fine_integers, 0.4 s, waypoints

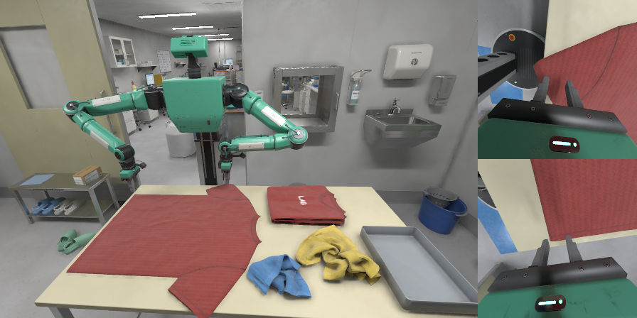R 373 -318 62, -1 0 -100, 100 0 -1, 35. L 283 182 61, 1 0 -100, 100 -1 1, 35. Base. Camera 1339 343 679, -90 -8 -42, -7 100 -4
37263,-31847,6216,-22122,-22213,15,3469,28297,18193,6088,22297,22085,60,3451,0,0,0

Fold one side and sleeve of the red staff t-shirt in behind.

37710,-32541,1538,-22121,-22213,16,3469,27804,18265,1480,22295,22083,58,3451,3,9,0
